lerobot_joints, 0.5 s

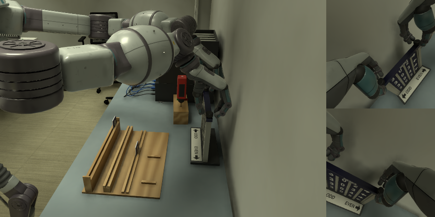R joints 108 15 -93 74 52 -71 71, 901 69 1010, 1 -1 -100, 100 -8 1, 31, tips 21 32 154, 30 83 154, 6 84 154. L joints 93 45 -67 78 68 -61 12, 902 285 1009, -1 0 -100, -94 33 1, 31, tips 22 -32 153, 30 -84 154, 5 -84 155. Torso joints 489. Base. Camera 808 -720 1433, -7 88 -47, 100 8 0
{"right_j1.pos": 108.4, "right_j2.pos": 14.9, "right_j3.pos": -92.7, "right_j4.pos": 74.0, "right_j5.pos": 52.4, "right_j6.pos": -71.4, "right_j7.pos": 70.6, "right_grip.pos": 26, "right_thumb_x.pos": 21.4, "right_thumb_y.pos": 31.9, "right_thumb_z.pos": 153.6, "right_index_x.pos": 30.0, "right_index_y.pos": 83.1, "right_index_z.pos": 154.0, "right_middle_x.pos": 5.6, "right_middle_y.pos": 84.1, "right_middle_z.pos": 154.5, "left_j1.pos": 92.7, "left_j2.pos": 45.2, "left_j3.pos": -66.6, "left_j4.pos": 78.2, "left_j5.pos": 67.9, "left_j6.pos": -60.6, "left_j7.pos": 11.7, "left_grip.pos": 26, "left_thumb_x.pos": 22.0, "left_thumb_y.pos": -32.1, "left_thumb_z.pos": 153.1, "left_index_x.pos": 30.3, "left_index_y.pos": -83.9, "left_index_z.pos": 154.4, "left_middle_x.pos": 5.3, "left_middle_y.pos": -83.8, "left_middle_z.pos": 154.8, "t1.pos": 489.2, "forward.pos": 0.0, "left.pos": 0.0, "turn_left.pos": 0.0}

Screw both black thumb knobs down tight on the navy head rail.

{"right_j1.pos": 106.3, "right_j2.pos": 20.1, "right_j3.pos": -89.3, "right_j4.pos": 71.5, "right_j5.pos": 74.3, "right_j6.pos": -51.6, "right_j7.pos": 18.6, "right_grip.pos": 26, "right_thumb_x.pos": 21.5, "right_thumb_y.pos": 31.9, "right_thumb_z.pos": 153.7, "right_index_x.pos": 30.0, "right_index_y.pos": 83.1, "right_index_z.pos": 154.0, "right_middle_x.pos": 6.1, "right_middle_y.pos": 84.3, "right_middle_z.pos": 154.5, "left_j1.pos": 93.0, "left_j2.pos": 41.4, "left_j3.pos": -68.5, "left_j4.pos": 83.0, "left_j5.pos": 42.5, "left_j6.pos": -78.4, "left_j7.pos": 61.1, "left_grip.pos": 26, "left_thumb_x.pos": 21.8, "left_thumb_y.pos": -31.8, "left_thumb_z.pos": 153.1, "left_index_x.pos": 30.3, "left_index_y.pos": -83.9, "left_index_z.pos": 154.4, "left_middle_x.pos": 5.3, "left_middle_y.pos": -83.7, "left_middle_z.pos": 154.8, "t1.pos": 490.5, "forward.pos": 0.2, "left.pos": 0.0, "turn_left.pos": 0.0}
